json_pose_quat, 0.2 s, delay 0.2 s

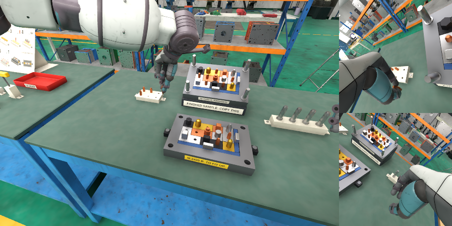R 624 -301 172, 0 0 -100, 98 18 0, 23, tips 21 37 153, 33 79 155, 9 80 155. L 815 219 115, -12 14 -98, -76 -65 0, 0, tips 21 -42 153, 24 -70 155, 8 -54 85. Base. Camera 260 24 425, 76 23 -61, 29 -96 0
{"right": {"position": [0.624, -0.301, 0.172], "rotation": [0.001, 0.642, 0.767, 0.000], "gripper": 0.023, "thumb": [0.021, 0.037, 0.153], "index": [0.033, 0.079, 0.155], "middle": [0.009, 0.080, 0.155]}, "left": {"position": [0.815, 0.219, 0.115], "rotation": [0.040, -0.904, 0.416, 0.086], "gripper": 0.000, "thumb": [0.021, -0.042, 0.153], "index": [0.024, -0.070, 0.155], "middle": [0.008, -0.054, 0.085]}, "base": [0.000, 0.000, 0.000]}

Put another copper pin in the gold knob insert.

{"right": {"thumb": [0.021, 0.036, 0.153], "middle": [0.009, 0.080, 0.154]}, "left": {"position": [0.769, 0.132, 0.117], "rotation": [0.039, -0.904, 0.415, 0.089], "thumb": [0.023, -0.048, 0.152], "index": [0.025, -0.063, 0.153], "middle": [0.008, -0.055, 0.079]}}
